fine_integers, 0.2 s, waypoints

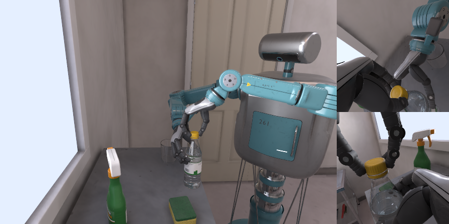R 515 -167 122, 3 79 -61, 100 -4 1, 54, tips 15 11 124, 21 79 125, 4 80 125. L 513 -164 217, 0 1 -100, -48 88 1, 22, tips 21 -29 124, 20 -68 126, 4 -63 124. Camera 1099 224 511, -72 -63 -30, -66 75 2
51530,-16733,12155,-17113,-16542,-8461,5390,1524,1058,12442,2074,7889,12495,448,8007,12496,51331,-16356,21658,7783,-30424,-101,2182,2118,-2863,12403,2000,-6769,12561,379,-6320,12421

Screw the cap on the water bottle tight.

51555,-16698,12164,-17081,-16544,-8429,3920,1745,4383,11735,2013,5891,12099,505,6897,12277,51266,-16404,21656,2666,-31282,-45,616,1806,-5777,11255,2008,-4409,11713,451,-5779,12152
